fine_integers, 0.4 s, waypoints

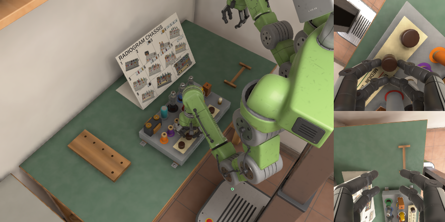R 496 -438 301, 0 0 -100, -100 4 0, 40, tips 18 -28 146, 18 28 147, -18 28 147, -18 -28 147. L 371 79 88, 1 -1 -100, 81 58 0, 27, tips 18 21 145, 18 -22 145, -18 -8 141, -18 7 141. Base. Camera -33 772 1341, 36 -47 -81, -79 -61 1
49627,-43836,30084,21745,-22671,-72,4027,1820,-2809,14638,1842,2818,14675,-1842,2771,14656,-1842,-2768,14680,37069,7881,8763,14302,27871,-80,2682,1781,2109,14498,1842,-2174,14533,-1842,-759,14128,-1842,742,14133,0,0,0

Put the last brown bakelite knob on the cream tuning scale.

49562,-43818,30128,21897,-22616,-91,4078,1831,-2804,14633,1842,2765,14666,-1842,2846,14643,-1842,-2842,14667,37080,7859,10571,14344,27985,31,3469,1780,2456,14520,1842,-2528,14640,-1842,-1337,14253,-1842,1321,14258,17,15,2
